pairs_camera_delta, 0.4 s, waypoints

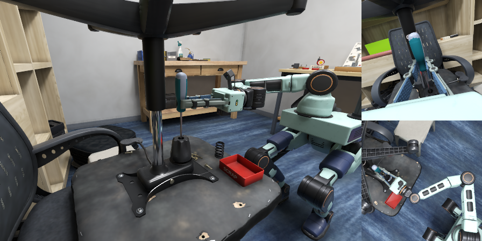R 12 -52 502, -91 11 -40, -42 -32 85, 21. Base. Camera 886, 0 -94 -33

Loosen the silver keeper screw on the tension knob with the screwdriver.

position x=+0 y=+3 z=+3 rotation rx=+0.8 ry=-17.1 rz=-7.3 grip=-21 | base forward=+0 left=+0 turn_left=+0.0
